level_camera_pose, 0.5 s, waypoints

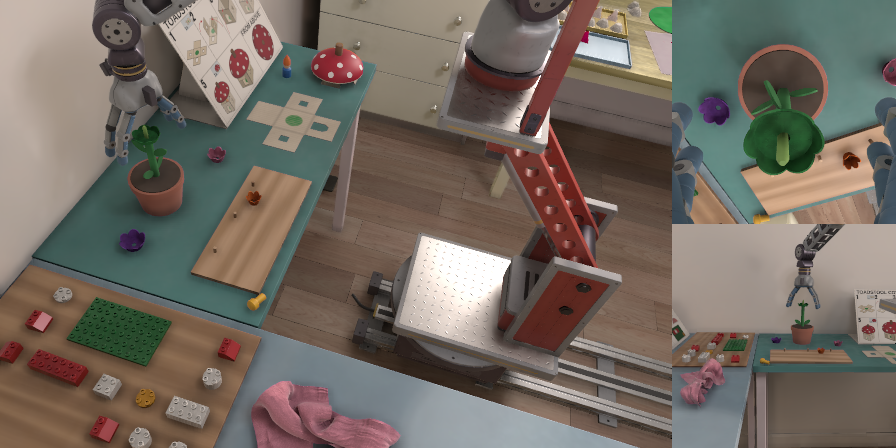R -323 744 845, 1 100 0, 60 0 80, 126, tips 18 -74 147, 18 74 147, -18 74 147, -18 -74 146. Camera 938, 6 76 65, 100 -8 0
R419686461501600500560500580126t500500500i500500500m500500500r500500500

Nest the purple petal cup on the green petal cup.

R423674461492598482556519581102t500516500i500484500m500484500r500516500
